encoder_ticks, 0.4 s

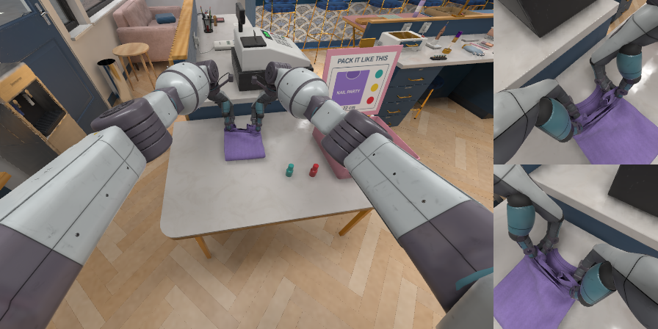R joints 92 13 -54 36 67 -84 9, 904 -118 46, -58 14 -80, 81 23 -54, 1, tips 22 48 152, 30 69 154, 6 69 154. L joints 100 3 -72 23 82 -77 8, 914 14 54, -58 -10 -81, -80 28 54, 2, tips 22 -47 153, 30 -69 154, 5 -70 154. Torso joints 467. Base. Head -5 50. Camera 200 -7 622, 64 -6 -77, -9 -100 0
3098,2198,1430,2457,2812,1098,2154,1,22,48,152,30,69,154,6,69,154,3180,2082,1228,2314,2983,1167,2133,2,22,-47,153,30,-69,154,5,-70,154,467,0,0,2048,1991,2618

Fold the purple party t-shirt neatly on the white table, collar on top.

3091,2210,1431,2487,2807,1103,2165,7,22,44,153,30,72,154,6,72,154,3175,2105,1226,2364,2976,1175,2157,7,21,-44,153,30,-72,154,5,-72,154,467,0,0,2048,1992,2618
